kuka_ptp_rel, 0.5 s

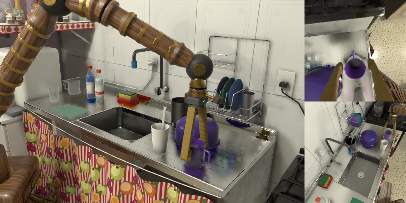R joints 15 34 85 -2 60 30, 924 -245 202, 0 -3 -100, -70 -72 2, 108. Camera 675 -1177 719, 8 94 -32, 100 -9 1

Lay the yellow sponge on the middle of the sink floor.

PTP_REL {A1 -0.39, A2 -1.97, A3 -1.26, A4 0.07, A5 3.10, A6 -0.73}
GRIP(126.2)
